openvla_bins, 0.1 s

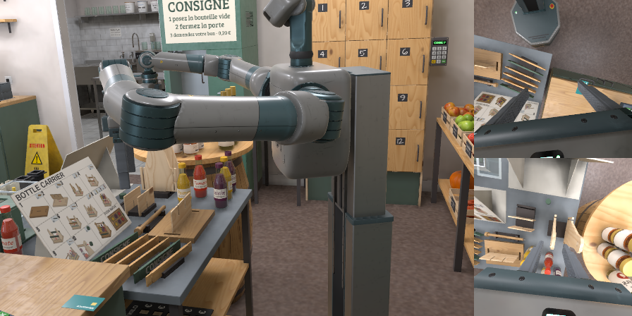R -354 -155 2005, 4 96 28, 25 -28 93, 50. L -281 45 1212, 5 96 27, 12 27 -96, 128. Base. Camera 724, -5 -96 -28

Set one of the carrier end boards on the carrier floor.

128 136 131 128 129 128 100 128 128 128 128 128 128 255 128 128 128
